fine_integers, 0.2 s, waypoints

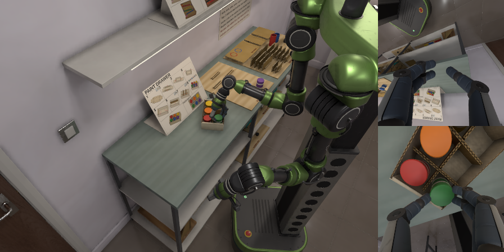R 389 -270 938, -4 -3 -100, -74 -67 5, 38, tips 0 -27 145, 12 29 147, -12 28 147. L 395 301 1076, 15 -35 -92, 86 50 -5, 20, tips 0 19 145, 12 -18 147, -12 -18 147. Base. Camera 458 840 2062, 6 -67 -74, -100 -7 -2
38925,-27017,93840,28253,-12608,-337,3779,0,-2664,14473,1152,2891,14662,-1151,2760,14657,39529,30101,107576,13931,24438,-3399,1962,0,1867,14545,1151,-1842,14683,-1152,-1767,14665,0,0,0

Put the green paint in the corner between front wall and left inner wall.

38921,-27026,93159,28254,-12612,-295,2313,0,-264,13673,1151,691,13962,-1152,660,13957,39533,30088,107577,13929,24435,-3404,2022,0,1932,14560,1151,-1882,14743,-1151,-1806,14649,3,-4,5
